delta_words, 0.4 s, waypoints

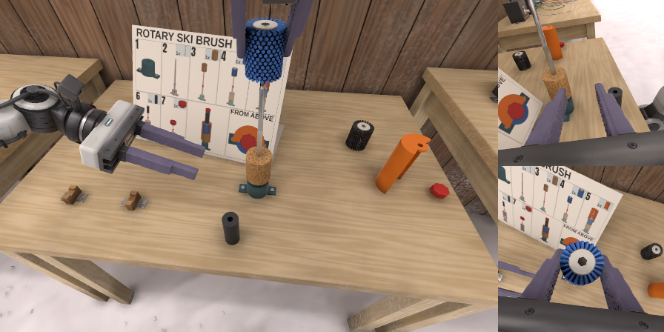R 22 141 353, -3 83 56, 100 0 5, 54. L -102 328 301, 92 37 -11, -11 0 -99, 45. Camera 486, 0 75 66, 100 0 0

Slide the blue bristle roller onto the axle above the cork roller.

R down 123 near 1 close 10 L right 0 tipaway 0
